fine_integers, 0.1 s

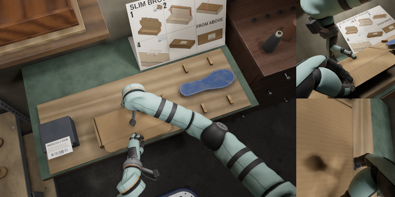R 570 16 52, -18 -41 -90, 70 58 -40, 78, tips 12 -5 104, 17 86 105, 3 85 105. L 441 41 58, 35 -43 -83, -92 0 -38, 2, tips 12 -31 105, 18 -47 105, 4 -46 103. Base. Camera 244 88 993, 35 -13 -93, -36 -93 0
56971,1648,5154,12417,27930,-7139,7790,1173,-512,10388,1725,8601,10466,343,8475,10543,44119,4125,5824,20040,-21986,8927,238,1228,-3140,10454,1756,-4708,10538,382,-4569,10277,0,0,0

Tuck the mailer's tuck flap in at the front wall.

57292,1555,4817,12694,27911,-6970,7654,1280,-327,10382,1771,8508,10493,343,8676,10543,43910,4178,5005,20060,-22270,9391,344,1231,-3147,10396,1728,-4698,10526,333,-4756,10623,2,-6,0
